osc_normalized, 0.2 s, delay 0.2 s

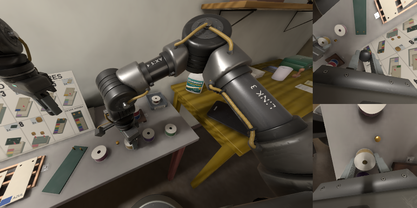R 383 66 21, 0 0 -100, 83 56 0, 53. L 431 299 201, 0 0 -100, 47 88 0, 30. Base. Camera 133 -12 446, 74 -11 -66, -14 -99 0

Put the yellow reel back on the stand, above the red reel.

[0.012, 0.002, 0.181, 0.000, 0.000, 0.000, 0.12, 0.000, 0.000, 0.000, 0.000, 0.000, 0.000, 0.59, 0.000, 0.000, 0.000]
